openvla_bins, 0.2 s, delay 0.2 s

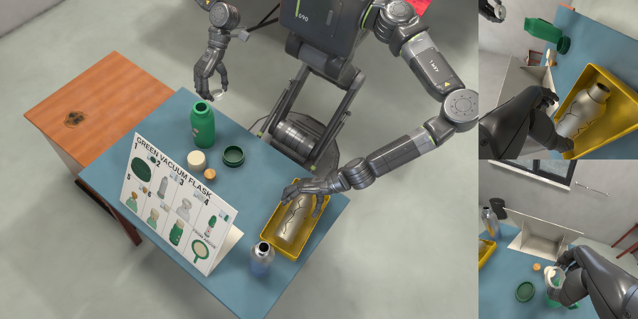R -69 -207 1168, 21 71 68, -75 56 -36, 40, tips 15 18 124, 21 73 126, 4 74 126, -12 67 122, -28 69 109. L 192 148 1186, -30 82 48, 86 45 -23, 82, tips 15 2 124, 21 -96 125, 4 -95 125, -12 -96 122, -27 -95 107. Base. Camera 1926, 2 -51 -86

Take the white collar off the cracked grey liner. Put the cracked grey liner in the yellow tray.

128 128 128 128 128 128 66 128 128 128 128 128 128 128 128 128 128 128 128 128 128 128 123 134 121 158 98 105 254 128 128 128 128 126 127 128 128 128 128 128 128 128 128 128 128 128 128
